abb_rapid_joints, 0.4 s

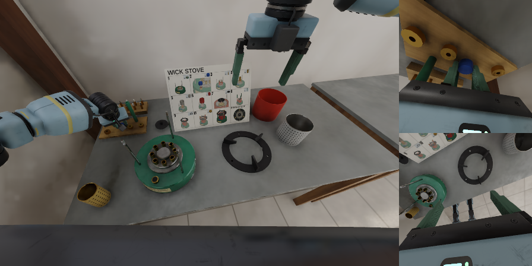R joints 143 30 -93 89 -66 101 -119, 499 -147 373, 0 0 -100, 0 -100 0, 110. L joints 107 44 -104 67 -111 57 -115, 664 416 30, 35 21 -91, -51 86 0, 33. Torso joints 419. Base. Camera 184 0 542, 64 0 -77, 1 -100 0
T_ROB_R: MoveAbsJ [142.6,30.3,-92.6,89.3,-66.4,101.2,-119.3], vmax, fine, tool0;
T_ROB_R: g_MoveTo 110.0;
T_ROB_L: MoveAbsJ [107.2,43.9,-104.5,67.4,-110.9,57.2,-114.8], vmax, fine, tool0;
T_ROB_L: g_MoveTo 33.1;
Set_torso [419.3];
Set_base [0.0,0.0,0.0];

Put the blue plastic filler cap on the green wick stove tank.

T_ROB_L: MoveAbsJ [110.5,46.8,-103.9,72.8,-110.9,61.0,-114.0], vmax, fine, tool0;
T_ROB_L: g_MoveTo 24.6;
Set_base [0.1,-0.2,0.0];
